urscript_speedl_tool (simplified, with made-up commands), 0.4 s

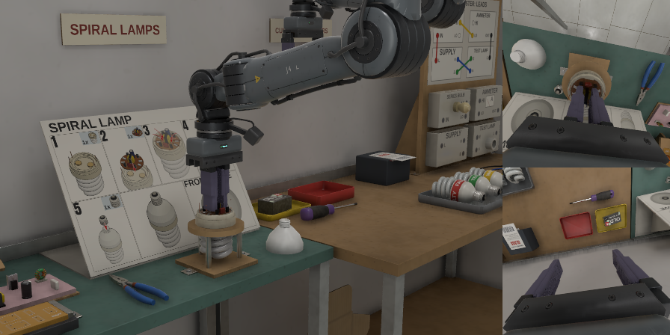R 128 77 1602, 0 100 0, -72 0 -70, 94. L -67 298 1133, 0 100 0, -72 0 -70, 14. Base. Camera 415, 0 20 98, 100 0 0

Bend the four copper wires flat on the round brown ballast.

right: speedl(in_tool([0.000, 0.000, 0.000, 0.00, 0.00, 0.00]), a=5)
right: rq_move(0)
left: speedl(in_tool([0.000, 0.000, -0.007, 0.00, 0.00, 0.00]), a=5)
left: rq_move(185)
set_base([0.000, 0.000, 0.000])
